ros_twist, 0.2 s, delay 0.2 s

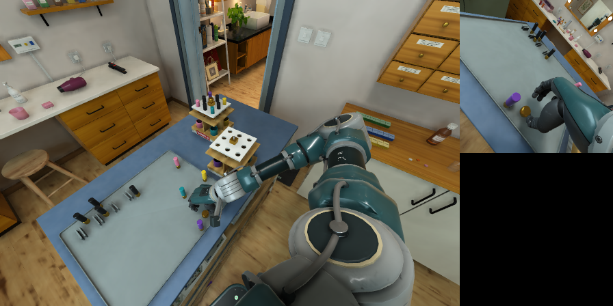R 422 -153 72, -1 1 -100, 83 57 0, 41, tips 15 19 124, 24 75 125, 7 75 125, -10 40 66, -21 39 59. Base. Head -39 48. Camera 157 -55 716, 50 -42 -76, -63 -78 2

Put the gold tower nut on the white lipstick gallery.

twist: {linear: {x: -0.005, y: 0.002, z: -0.013}, angular: {x: 0.00, y: 0.00, z: 0.00}}
gripper: {position: 0.042}
thumb: {thumb_x: 0.000, thumb_y: 0.000, thumb_z: 0.000}
index: {index_x: 0.000, index_y: 0.000, index_z: 0.000}
middle: {middle_x: 0.000, middle_y: 0.000, middle_z: 0.000}
ring: {ring_x: 0.000, ring_y: 0.000, ring_z: 0.000}
little: {little_x: 0.000, little_y: 0.000, little_z: 0.000}
cmd_vel: {linear: {x: 0.000, y: 0.000}, angular: {z: 0.00}}
head: {pan: 0.00, tilt: 0.00}
